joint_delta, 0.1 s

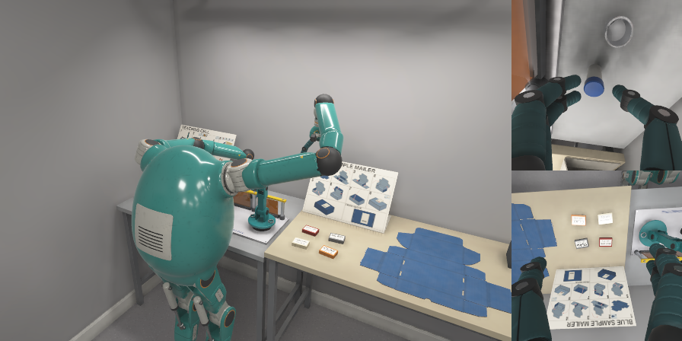R joints 108 109 -66 109 119 -113 -60, 306 -426 447, -1 1 -100, 0 100 1, 126, tips 0 -75 146, 12 74 147, -12 74 147. L joints 87 23 -84 51 -85 65 58, 585 29 54, 5 -16 -99, 97 26 1, 40, tips 0 29 146, 12 -28 147, -12 -28 147. Torso joints 477. Base. Camera -992 -867 985, 80 45 -40, 49 -87 1

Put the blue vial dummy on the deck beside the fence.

Ri500500500m500500500 L495497498497497495499491t500495500i500505500m500506500
